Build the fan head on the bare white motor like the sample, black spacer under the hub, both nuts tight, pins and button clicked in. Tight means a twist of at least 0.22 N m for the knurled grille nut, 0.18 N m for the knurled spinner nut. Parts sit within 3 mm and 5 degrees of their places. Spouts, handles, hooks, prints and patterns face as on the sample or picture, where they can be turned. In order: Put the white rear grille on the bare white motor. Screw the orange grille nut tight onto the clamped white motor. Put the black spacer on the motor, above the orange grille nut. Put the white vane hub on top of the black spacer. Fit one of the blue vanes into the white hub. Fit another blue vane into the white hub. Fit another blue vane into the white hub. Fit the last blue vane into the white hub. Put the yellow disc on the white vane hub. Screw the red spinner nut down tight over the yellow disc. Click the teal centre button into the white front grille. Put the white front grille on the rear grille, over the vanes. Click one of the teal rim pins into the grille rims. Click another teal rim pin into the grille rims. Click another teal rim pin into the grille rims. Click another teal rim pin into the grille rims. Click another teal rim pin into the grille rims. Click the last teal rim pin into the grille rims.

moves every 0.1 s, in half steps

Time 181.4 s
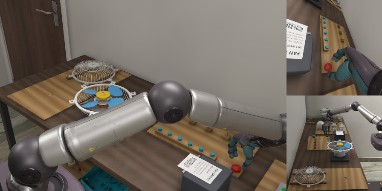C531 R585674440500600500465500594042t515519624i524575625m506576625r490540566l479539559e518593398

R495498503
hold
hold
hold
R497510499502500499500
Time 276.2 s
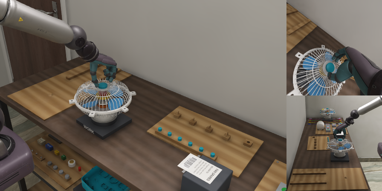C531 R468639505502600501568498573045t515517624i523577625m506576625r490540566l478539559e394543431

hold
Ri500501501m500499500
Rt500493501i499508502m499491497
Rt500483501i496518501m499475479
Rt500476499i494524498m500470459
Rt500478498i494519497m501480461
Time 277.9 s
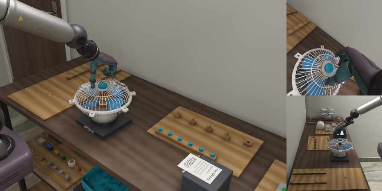C531 R468638505502600501568498573059t515496625i515596625m506543575r490540566l478539559e394543430

R563468477500498500500t500509499i500488500
R592482468t500510499i500488500
R611498461501496502500t500512500i500488500
R623516457t500512500i500488500
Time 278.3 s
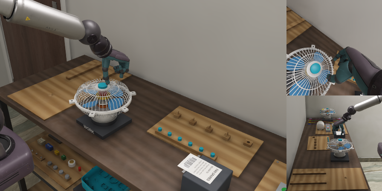C531 R482633501502600501568498574032t515513624i515576625m506543575r490540566l478539559e398543434

R626532455500496500500t500510500i500490500
R622546456500496500500t500509500i500495500
R618560458498496501500t500499500
R610572460498496501500t501504499i501492498m500500499l501501500
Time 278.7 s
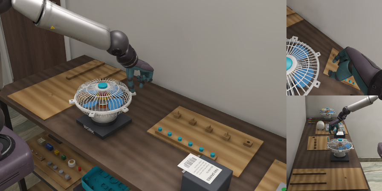C531 R502640494501600501566499575018t515523624i515568626m506543575r490540566l478539559e414547443

R602584462500496500500t500504500i500498500
R589596467500496500500t500504500
R571602472t499503501m500501500
R551600481500498500500t500506499i500493499
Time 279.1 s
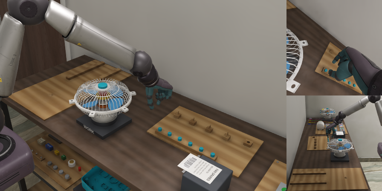C531 R518655489500600500564500577013t515526624i515566626m506543574r490540566l479539559e432555446

R533590486500498500500t500501500i499500500
R518574492i500502500
R509556495
R501534497
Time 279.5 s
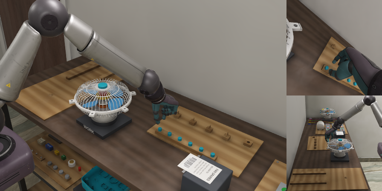C531 R523669488500600500563500577012t515528624i515565625m506544574r490540566l479539559e443561445

hold
R497504499
hold
hold
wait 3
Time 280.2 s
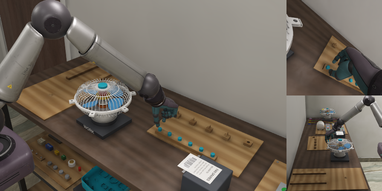C531 R523671488500600500563500577012t515528624i515566625m506544574r490540566l479539559e444562445

hold
R496510500
R494522501500498500500
R494530501
R496530500
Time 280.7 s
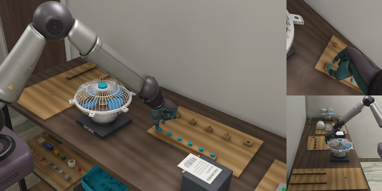C531 R523673488500600500563500577012t515528624i515566625m506544574r490540566l479539559e445563444

R497526499
R499520498
hold
R498504501
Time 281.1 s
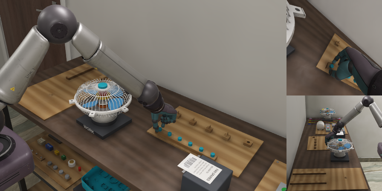C531 R523678488500600500563500578012t515528624i515566625m506544574r490540566l479539559e448565444

hold
R497500499
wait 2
Rt500505500i500496500
hold
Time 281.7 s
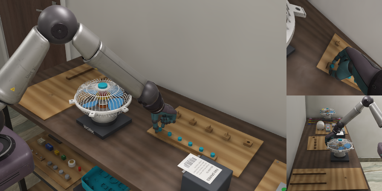C531 R522678488500600500563500578012t515528624i515565625m506544574r490540566l479539559e448565443

Rt500505500i500495500
Rt500504500i500495500
Rt500504500i500495500
Rt500501500i500498500
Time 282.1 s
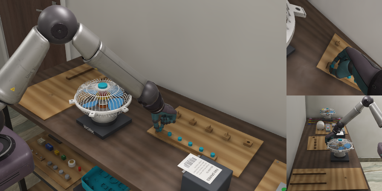C531 R522678488500600500563500578004t515533625i515560626m506544574r490540566l479539559e448565443

Rt500506498i501494498m500499499r500500499
Rt501511496i502489496m500500497r500500497l500500497
Rt501514495i502487495
Rm500500497r500500497
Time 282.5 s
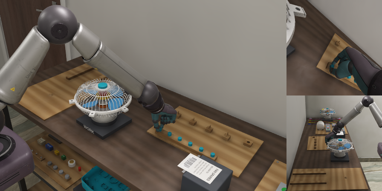C531 R522678488500600500563500578002t515534624i516559625m506544572r490540563l479539557e448565443

Rt501515495i502486495m500500497r500500497l501501498
Rm500500497l501501498
Rt502514496m500500497r500500497l500501498
hold
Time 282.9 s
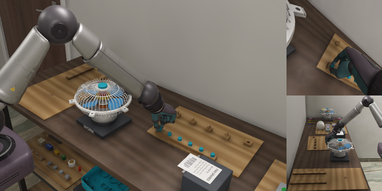C531 R522678488500600500563500578002t515535624i516559625m506544568r490540560l479540554e448565443

Rm500500497r500501497l500500498
hold
R499496498m500500497r500501498l500501498
R499482498
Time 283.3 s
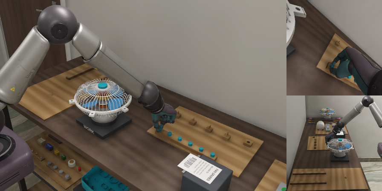C531 R522678488500600500563500578002t515535624i516559625m507544565r490541557l478541552e448565443

R497462499
R490436499m500501498r500501499
R481418499502502499500
R459402495500504500500
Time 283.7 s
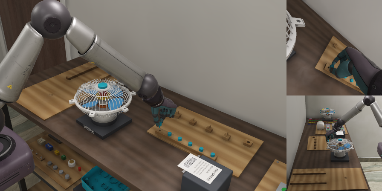C531 R521670488500600500563500578002t515535624i516559625m507545563r490542556l478542551e442561444

R438394495500504500500
R418392493500504500500
R404398491500506500500
R394408490
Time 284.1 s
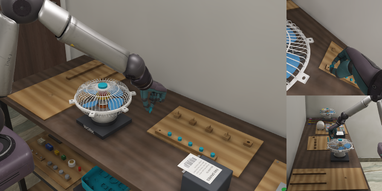C531 R510652487501600500565499576002t515535624i516559625m507545562r490542556l478542551e425551442

R391422489498506501500
R398450490
R414478493
R443506495
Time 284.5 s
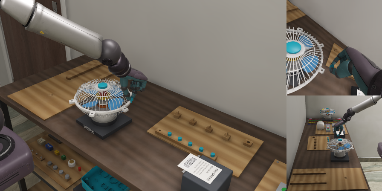C531 R494643485501600500567500574002t515535624i516559625m507545562r490542556l478542551e407544436

R469522497
R489522497
hold
hold
